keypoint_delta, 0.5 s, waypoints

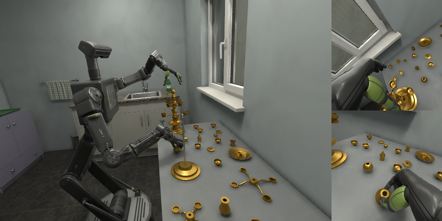R 33 532 964, -10 88 46, 98 1 20, 10, tips 15 29 124, 15 62 125, 7 45 63, -10 43 56, -22 42 51. L 37 149 1182, 0 100 0, -100 0 -5, 96, tips 15 12 123, 21 -106 124, 4 -106 125, -13 -107 122, -28 -104 102. Base. Camera 572, -2 28 96, 100 8 0

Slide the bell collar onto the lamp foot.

R500311436510501501491501497t503523492i504477491m500500500r500499500l501500500 L500500500500500499500500499
